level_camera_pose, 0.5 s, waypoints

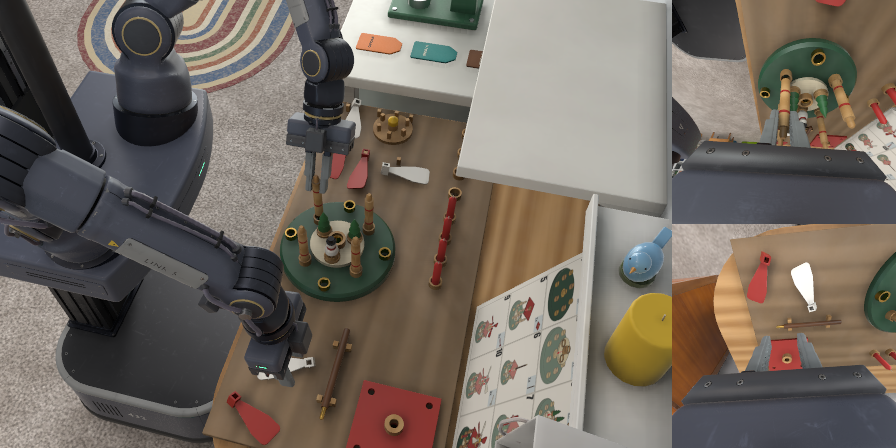R -91 949 437, 13 99 -3, 26 0 97, 37. L -60 970 795, -11 88 -45, 97 -1 -26, 15. Base. Camera 1106, -2 81 59, 100 3 0
R477737359513599497526500597037 L485743449489588455597499474015 B500500500

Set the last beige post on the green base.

L485745449489588455597499474010
